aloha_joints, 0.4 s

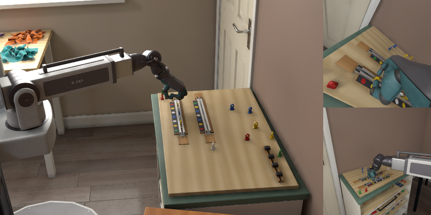R joints -11 90 58 -16 -63 32, 670 85 835, -9 3 -100, 95 -31 -9, 1, tips 17 33 104, 18 63 105, 7 35 86, -8 31 78, -18 32 70. Torso joints 543. Base. Camera 150 -1560 1793, 23 84 -50, 96 -29 -3
[-0.184, 1.574, 0.058, -0.285, -1.095, 0.565, 0.01, 0.017, 0.033, 0.104, 0.018, 0.063, 0.105, 0.007, 0.035, 0.086, -0.008, 0.031, 0.078, -0.018, 0.032, 0.070, 0.543, 0.000, 0.000, 0.000]

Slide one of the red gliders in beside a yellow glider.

[-0.303, 1.571, 0.041, -0.298, -1.073, 0.580, 0.01, 0.017, 0.033, 0.104, 0.018, 0.063, 0.105, 0.007, 0.035, 0.086, -0.008, 0.031, 0.078, -0.018, 0.032, 0.070, 0.543, 0.000, 0.000, 0.000]
